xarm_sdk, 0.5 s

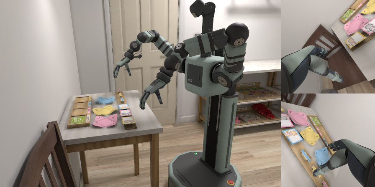R 509 -238 187, 0 0 -100, 100 0 0, 81, tips 13 -10 103, 18 89 104, 3 90 105, -11 90 102. L 530 212 146, 0 0 -100, -100 0 0, 81, tips 13 10 103, 18 -89 104, 3 -89 105, -11 -90 102. Base. Camera 909 972 476, -38 -87 -31, -91 40 -3
right.set_servo_cartesian([509.1, -237.6, 187.2, -180.0, 0.0, 90.0])
right.set_gripper_position(850)
right.move_thumb(12.5, -10.3, 103.3)
right.move_index(17.8, 89.0, 104.3)
right.move_middle(3.3, 89.6, 105.3)
right.move_ring(-10.6, 89.9, 102.2)
left.set_servo_cartesian([530.4, 212.1, 145.7, 180.0, 0.0, -90.0])
left.set_gripper_position(850)
left.move_thumb(12.6, 10.3, 103.3)
left.move_index(17.7, -89.0, 104.3)
left.move_middle(3.4, -89.5, 105.3)
left.move_ring(-10.6, -90.1, 102.1)
base.move(0.0, 0.0, 0.0)

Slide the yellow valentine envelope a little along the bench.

right.set_servo_cartesian([508.9, -237.8, 187.1, -180.0, 0.0, 90.0])
right.set_gripper_position(620)
right.move_thumb(63.5, 50.8, 84.6)
right.move_index(21.3, 114.4, 88.2)
right.move_middle(3.3, 115.0, 96.8)
right.move_ring(-12.6, 107.6, 93.6)
left.set_servo_cartesian([530.3, 212.1, 145.5, 180.0, 0.0, -90.0])
